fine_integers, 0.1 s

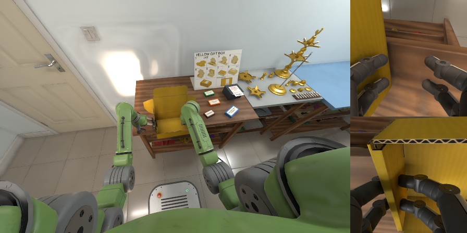R 529 -151 833, 34 -6 -94, -2 100 -7, 2, tips 18 -24 149, 18 -6 137, -18 -7 138, -18 -25 150. L 529 117 827, 14 -28 -95, -1 96 -29, 48, tips 19 28 146, 18 -36 148, -18 -35 148, -18 27 147. Base. Head -8 55. Camera 103 -11 1522, 57 -8 -82, -14 -99 0
52861,-15057,83316,-504,27959,-980,201,1833,-2442,14925,1842,-641,13733,-1842,-689,13838,-1842,-2495,14964,52914,11717,82740,-502,29688,-4378,4751,1879,2792,14631,1842,-3559,14831,-1842,-3537,14846,-1842,2746,14669,0,0,0,-1410,9588

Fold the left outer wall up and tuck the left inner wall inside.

53017,-14254,83216,-517,27949,-637,0,1833,1142,13294,1842,-1805,13129,-1842,-2139,12872,-1842,2177,12583,53036,11116,82529,-500,29771,-3754,7454,1877,2806,14634,1842,-6311,14396,-1842,-5014,14753,-1842,2772,14675,15,11,-2,-1410,9588
